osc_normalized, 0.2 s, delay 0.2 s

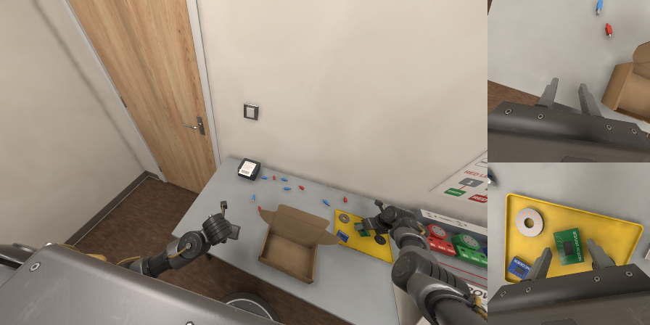R 608 -477 830, 20 7 -98, 31 -95 -1, 68. L 384 153 946, 37 1 -93, 0 -100 -1, 40. Base. Camera 129 20 1641, 68 18 -71, 26 -97 0

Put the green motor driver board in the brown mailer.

[-0.003, 0.000, -0.005, 0.000, 0.000, 0.000, -0.23, 0.000, 0.000, 0.000, 0.000, 0.000, 0.000, 0.27, 0.000, 0.000, 0.000]
